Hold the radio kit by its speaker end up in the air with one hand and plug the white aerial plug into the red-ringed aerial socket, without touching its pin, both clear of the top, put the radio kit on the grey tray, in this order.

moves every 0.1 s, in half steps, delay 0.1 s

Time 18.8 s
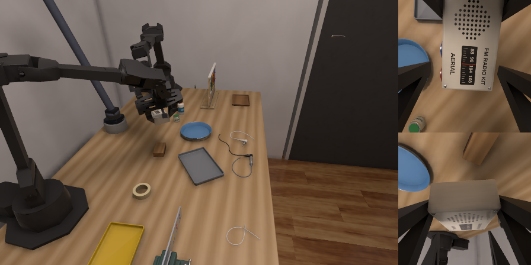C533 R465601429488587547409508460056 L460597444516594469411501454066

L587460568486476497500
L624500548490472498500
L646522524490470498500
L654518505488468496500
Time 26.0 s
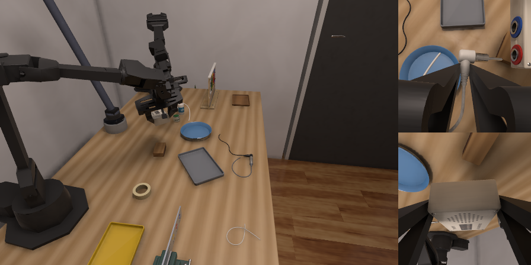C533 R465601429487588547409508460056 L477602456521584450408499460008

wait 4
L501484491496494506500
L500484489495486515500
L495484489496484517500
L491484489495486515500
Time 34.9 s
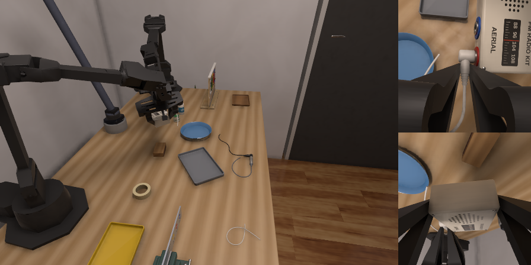C533 R465603428487588547408508461056 L466605451517587453413491451008

R492494501500496500500 L510458502492500497500
R494494502502498499500 L504458500
hold
L504458498
hold
R496492502
L506458498490500498510
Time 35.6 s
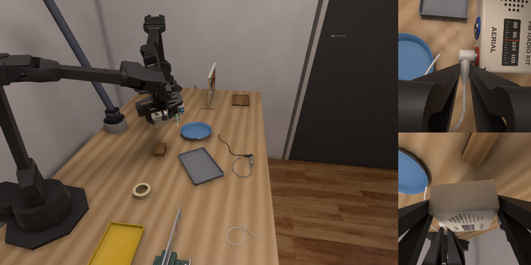C533 R465603428487587547408507461056 L466605451517587453413491451008

L506458498490500498508
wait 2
L502456499
R497494503502500499500 L497452503
R500496504 L492444512
R500498504 L486434528
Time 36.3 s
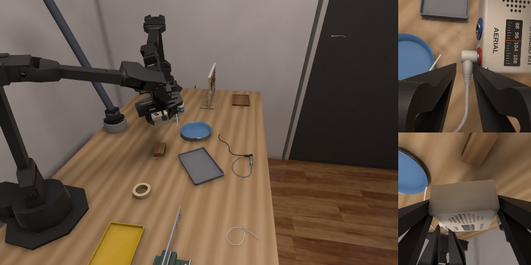C533 R465603428487588546409507460056 L466605451518587453413492451016

L481424547
R498496501503500501500 L483416574491500499500
R502494495 L489412600
R520492476 L499412622
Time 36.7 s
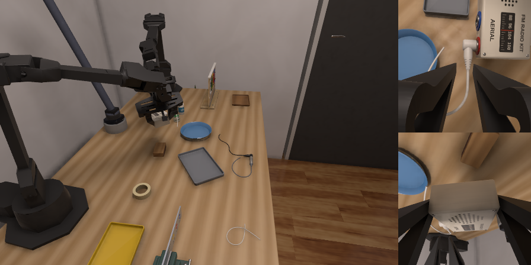C533 R465603428487588546409507460056 L464601456518586453413492451016

R548492454507502501500 L509418631494500500500
R577496431510504504500 L514432611
R602500417513504505500 L515448583494500500500
R615510411515504509500 L510462550
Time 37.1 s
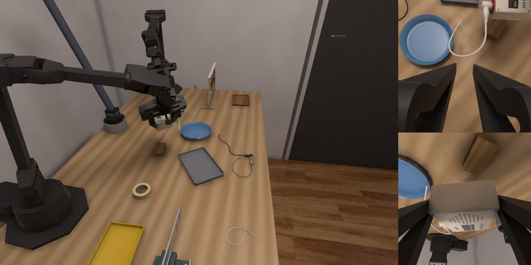C533 R469604423485587548409506459056 L465593474517587453413491452016

R619520412515504511500
R619532416517506510500
R617544421517506510500
R607562430515504509500
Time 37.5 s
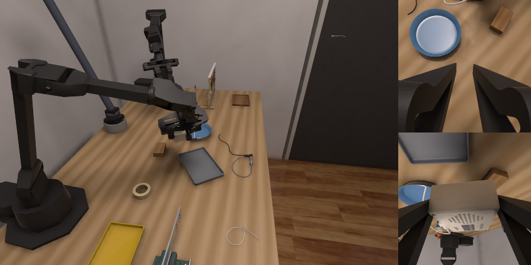C533 R486608410480582553408503461056 L466591479517587453413491452016

R593574442514504507500
R568570461
R546552476
R528524490
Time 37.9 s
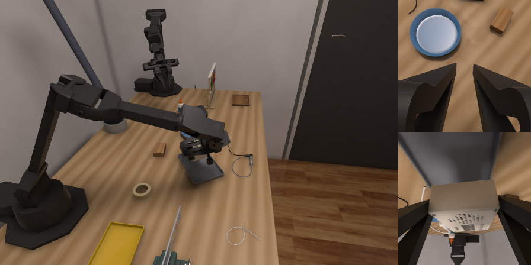C533 R500620400477578559407500463056 L466591479517587453413491452016

hold
hold
R513486501
R512488502
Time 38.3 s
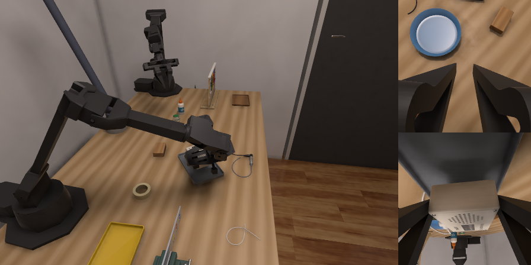C533 R502625398476577559407499463056 L466591479517587453413491452016

R506494500503504497500
R502504499504504498500
R502516499
R502526499503506501500
R504528498
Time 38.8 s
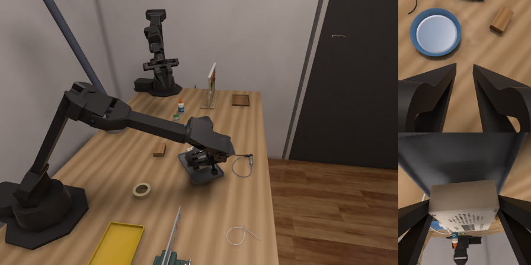C533 R502627398476577560407500464056 L466591479517587453413491452016

R504524498
R504520498
R504518500
R504512500
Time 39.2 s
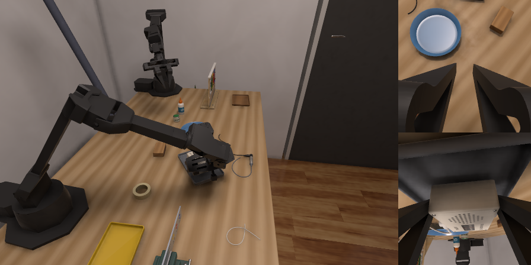C533 R502632398477576560406499465056 L466591480517587453413491452016

R504508500
hold
R502500499501502497500
R502500499
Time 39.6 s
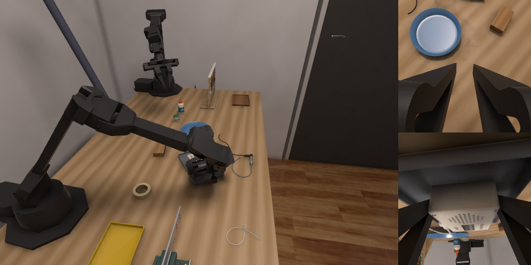C533 R502634398477576561406499466056 L466591480517587453413491452016

hold
R502498499499502498510
hold
hold
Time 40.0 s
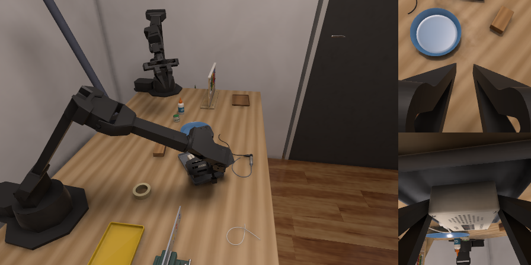C533 R502634398478576561406500466062 L466591480517587453413491452016

hold
R503488501
R509462501501500493500
R516432498502500488500
R517412493
R521392487
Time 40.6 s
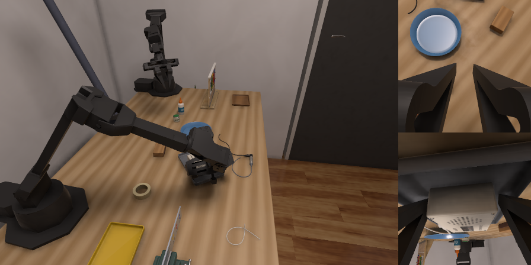C533 R502634398477576561406499466066 L466591480517587453413491452016

R520372481
R519360477
R517346473
R514342472
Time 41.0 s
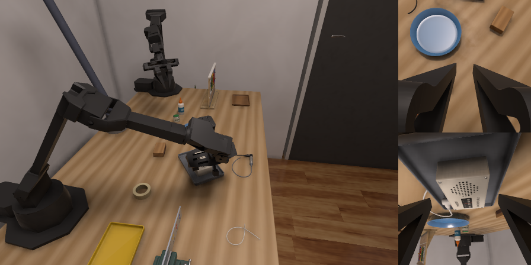C533 R504622396477576561406499466066 L466591480517587453413491452016

R512360476
R509386481501500487500
R506416489
hold
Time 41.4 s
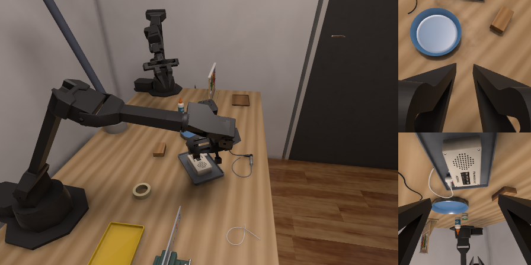C533 R505609392478576561406500466066 L466591480517587453413491452016

hold
hold
hold
hold
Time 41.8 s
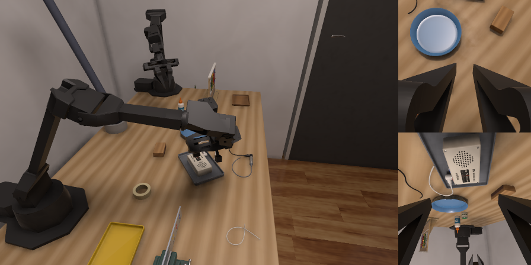C533 R505608392478576561406500466066 L466591480517587453413491452016

hold
hold
hold
hold
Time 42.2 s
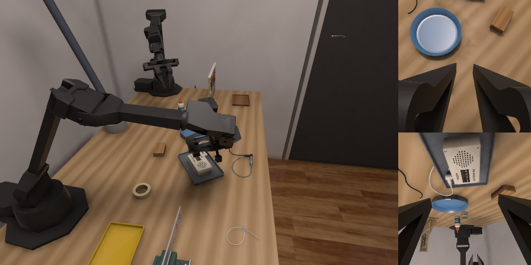C533 R505608392478576561406500466066 L466591480517587453413491452016

hold
hold
hold
hold
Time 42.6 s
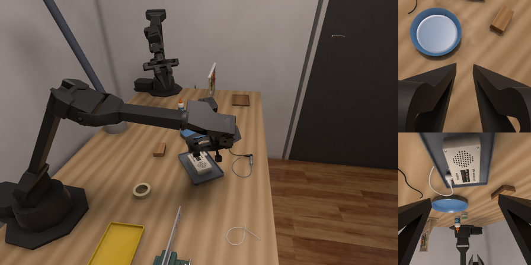C533 R505608392478576561406500466066 L466591480517587453413491452016

done
